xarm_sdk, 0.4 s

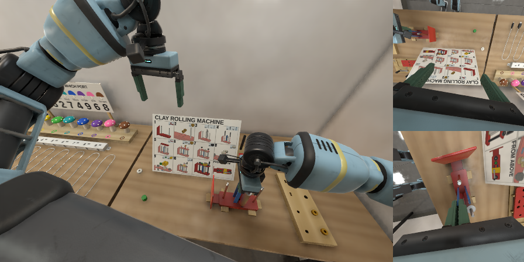R 398 -58 150, 0 -1 -100, 98 18 -1, 4. L 440 235 435, 0 0 -100, 0 100 0, 110. Base. Camera 136 26 616, 72 24 -65, 31 -95 0
right.set_servo_cartesian([397.9, -58.2, 149.6, -179.7, 0.5, 100.5])
right.set_gripper_position(28)
left.set_servo_cartesian([440.0, 235.1, 434.6, -179.9, -0.1, -180.0])
left.set_gripper_position(850)
base.move(0.0, 0.0, 0.0)

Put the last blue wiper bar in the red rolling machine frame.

right.set_servo_cartesian([398.1, -58.2, 140.4, -179.7, 0.5, 100.5])
right.set_gripper_position(0)
left.set_servo_cartesian([440.1, 235.1, 434.6, -179.9, -0.1, -180.0])
